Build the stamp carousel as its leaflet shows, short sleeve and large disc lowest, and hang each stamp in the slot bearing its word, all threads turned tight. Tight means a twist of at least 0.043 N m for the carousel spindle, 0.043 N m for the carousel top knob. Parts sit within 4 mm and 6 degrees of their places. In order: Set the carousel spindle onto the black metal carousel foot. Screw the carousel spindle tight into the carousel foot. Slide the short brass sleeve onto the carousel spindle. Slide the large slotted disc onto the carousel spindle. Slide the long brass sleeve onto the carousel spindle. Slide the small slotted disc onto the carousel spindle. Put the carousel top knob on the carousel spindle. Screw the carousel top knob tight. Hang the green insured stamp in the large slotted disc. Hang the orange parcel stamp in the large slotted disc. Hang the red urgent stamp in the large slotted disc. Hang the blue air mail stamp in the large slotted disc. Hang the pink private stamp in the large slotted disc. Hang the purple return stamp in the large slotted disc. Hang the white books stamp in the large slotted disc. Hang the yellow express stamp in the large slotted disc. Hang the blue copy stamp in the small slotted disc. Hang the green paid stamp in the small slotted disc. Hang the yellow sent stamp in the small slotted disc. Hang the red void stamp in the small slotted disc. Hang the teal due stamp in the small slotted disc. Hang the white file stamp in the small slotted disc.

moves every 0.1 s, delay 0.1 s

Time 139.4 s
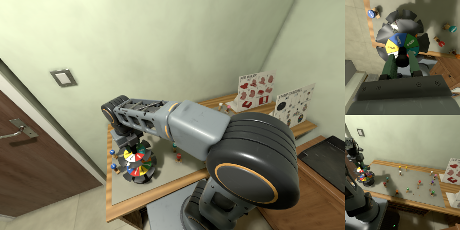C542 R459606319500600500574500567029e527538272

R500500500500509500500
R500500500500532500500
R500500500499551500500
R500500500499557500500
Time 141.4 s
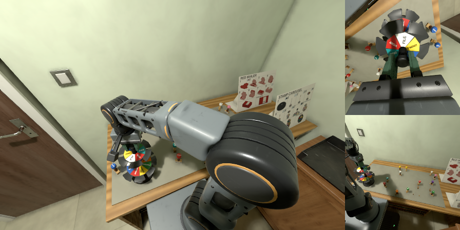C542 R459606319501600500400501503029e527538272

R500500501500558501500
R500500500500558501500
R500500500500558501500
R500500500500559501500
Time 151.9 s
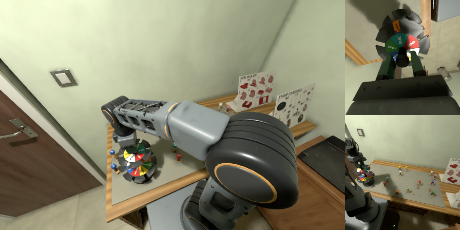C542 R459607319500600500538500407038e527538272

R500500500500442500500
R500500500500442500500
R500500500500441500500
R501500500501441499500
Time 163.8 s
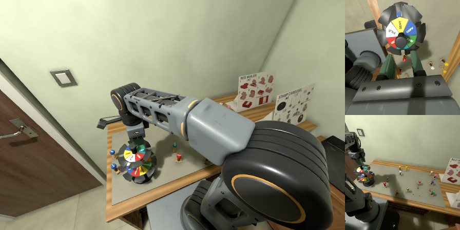C542 R468598322494600498463500593038e534539267

R554515519497511509500
R554516518498511509500
R554516520498511509500
R555516520498512510500
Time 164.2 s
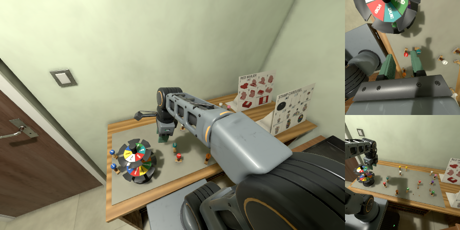C542 R491604330479598496479500598038e535540256

R555516520499512510500
R554515520500511509500
R555515521500511509500
R555516522500511509500
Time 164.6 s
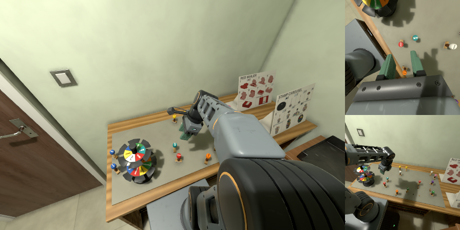C542 R515610339463593499497500600038e527539259

R555516521501511509500
R555515521501511509500
R555515521501512510500
R556516522502512510500
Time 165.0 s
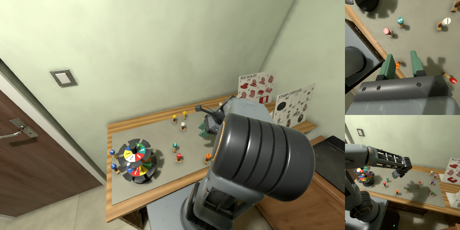C542 R539617349450586507514500599038e530538276

R556516522503511509500
R555515521503511509500
R555515522503512509500
R556515522504512509500
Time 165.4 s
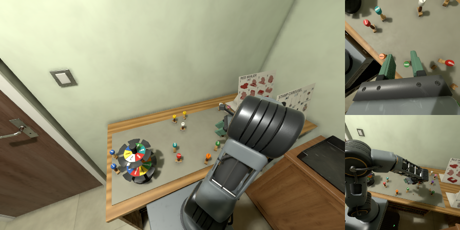C542 R563623358439577520531500595038e545543292

R556515522504511509500
R556515522505511509500
R556516523505512509500
R556516523505512509500
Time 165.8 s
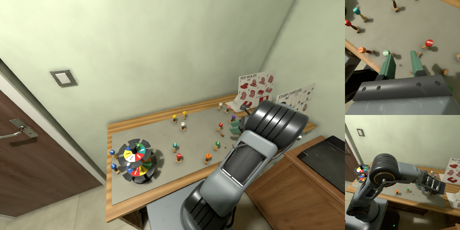C542 R587629367434566535547500588038e564554302

R556515522506512508500
R554514521506511508500
R549513520506510507500
R537511516505508505500
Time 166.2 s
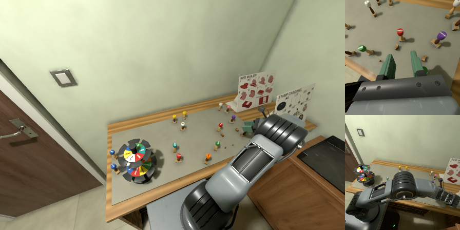C542 R612635377433554552561500579038e582572308

R524507511503506503500
R511504506502503502500
hold
hold
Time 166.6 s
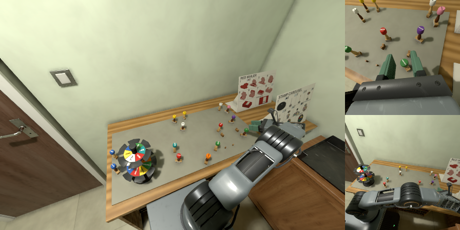C542 R624639382435547560568500573038e589585309

hold
hold
R497506503
R494512505499501499500
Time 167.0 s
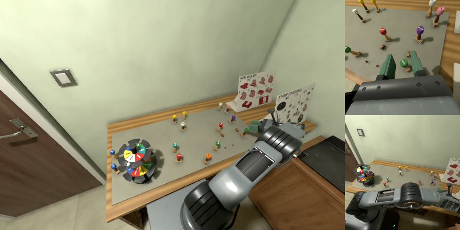C542 R624639382435547560568500573038e589585309

R493518505499502500500
R494519503
R496516502
R498511502
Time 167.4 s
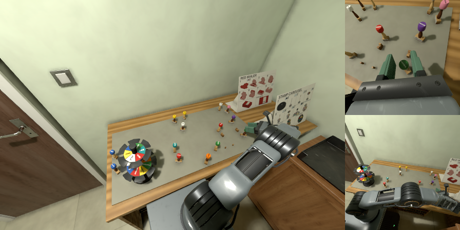C542 R621646384436547561569500572038e589586311

R500505501
hold
R500500499
R500500499500500499462
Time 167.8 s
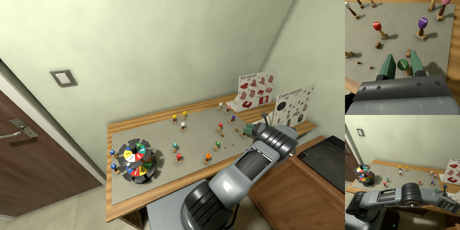C542 R621648384436547561569500572038e589588311

R500500500
hold
hold
hold
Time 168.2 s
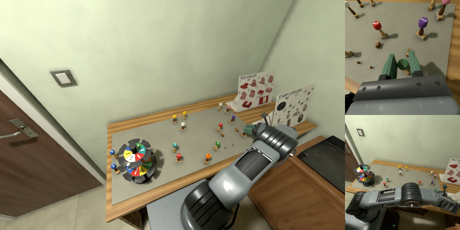C542 R621649384437548561569500572026e589587311

hold
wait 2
R500496500
R498490498
R490484494500496501500
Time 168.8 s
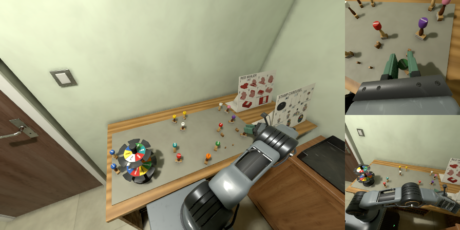C542 R621648384437548561569500572024e589587311

R480480489500491501500
R465478483500485500500
R453478476500480500500
R446478473500476500500
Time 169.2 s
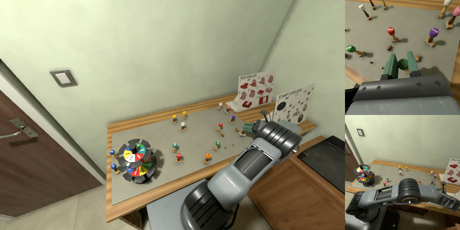C542 R612640379429547553560500580024e584578310

R445478472499475501500
R445479472499476501500
R445480471500476501500
R445483471500477501500
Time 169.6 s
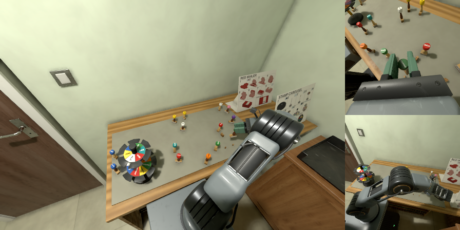C542 R588630367415547525528500596024e573564308

R445486471500479500500
R444488470499480500500
R444489469499480500500
R445490469500480500500
